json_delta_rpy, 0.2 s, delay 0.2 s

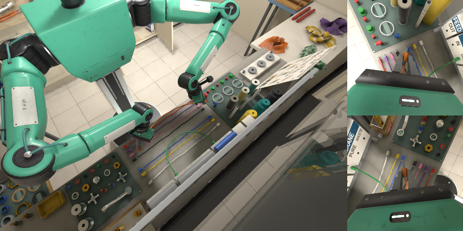R 485 -103 155, 26 -42 -87, -85 -53 0, 15. L 490 323 164, 28 42 -87, 83 -56 0, 15. Base. Camera 756 -107 923, -35 28 -89, 63 78 0

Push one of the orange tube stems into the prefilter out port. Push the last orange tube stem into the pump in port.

{"right": {"position": {"x": 15.6, "y": 24.8, "z": 6.0}, "rotation": {"roll": 0.1, "pitch": -0.2, "yaw": 7.6}, "grip": 0.00}, "left": {"position": {"x": 16.0, "y": -5.0, "z": 6.1}, "rotation": {"roll": 0.1, "pitch": 0.0, "yaw": -7.7}, "grip": 0.00}}
